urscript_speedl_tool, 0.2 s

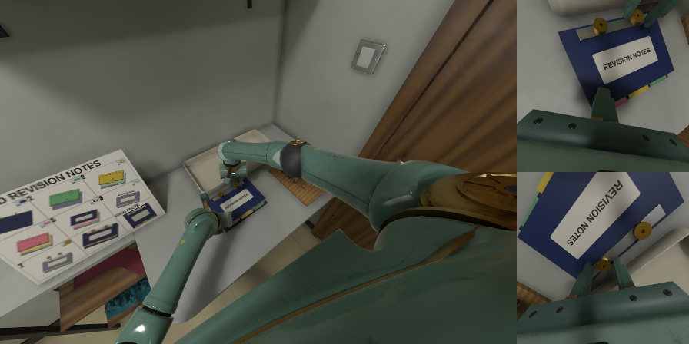R -102 638 465, 1 100 -1, -99 0 -11, 37. L -133 644 301, 13 86 49, 98 -18 5, 0. Base. Head -31 50. Camera 681, 0 77 64, 100 0 0

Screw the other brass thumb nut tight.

speedl(in_tool([-0.001, -0.004, -0.001, 0.02, -0.01, -2.19]), a=5) # right
rq_move(170) # right
speedl(in_tool([0.000, 0.000, 0.000, 0.00, 0.00, 0.00]), a=5) # left
rq_move(255) # left
set_base([0.000, 0.000, 0.00])
set_head([0.00, 0.00])
